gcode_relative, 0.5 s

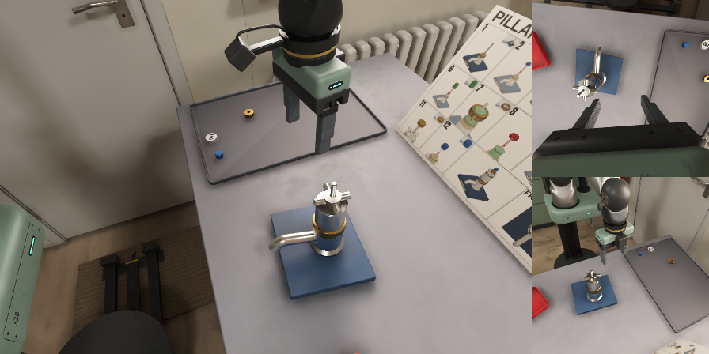R 668 29 224, 0 1 -100, -17 99 1, 73. Base. Camera 527 -292 530, 13 63 -76, 95 -31 -9

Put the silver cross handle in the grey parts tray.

G91 G1 X5.5 Y-78.0 Z-4.3 A-0.1 B-0.2 C-14.8 S72.5
